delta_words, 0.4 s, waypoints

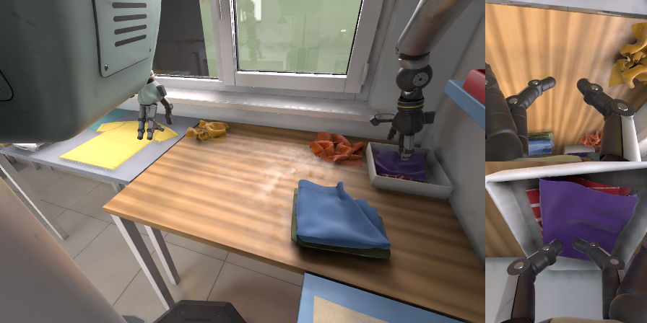R 481 404 572, 18 98 -12, 35 6 94, 11, tips 0 -13 145, 23 103 129, 0 16 147, -23 104 128. L -286 323 702, 12 99 3, 34 -7 94, 28, tips 0 24 145, 23 -98 133, 0 -22 147, -23 -103 129. Base. Camera 482, -3 58 82, 100 5 0

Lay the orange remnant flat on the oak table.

R left 48 up 51 away 14 tipaway 8 ccw 12 tipright 2 open 1t500500500i500502498m500500500r500499501 L up 1 near 2 tipaway 0 open 1t500500500i500495495m500500500r500500500 B500500500
